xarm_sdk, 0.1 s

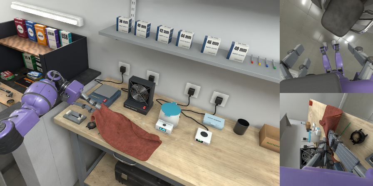R 271 -901 990, -51 -75 -43, 22 37 -90, 1. L 488 -7 974, 0 0 -100, 0 -100 0, 128. Camera -479 -805 1621, 75 -32 -58, -33 -94 9
right.set_servo_cartesian([270.8, -900.9, 990.4, -115.4, -1.2, 146.4])
right.set_gripper_position(10)
left.set_servo_cartesian([488.5, -7.0, 974.0, 179.8, -0.2, 0.1])
left.set_gripper_position(850)

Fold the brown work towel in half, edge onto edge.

right.set_servo_cartesian([271.7, -902.7, 992.2, -108.0, -0.5, 142.3])
right.set_gripper_position(38)
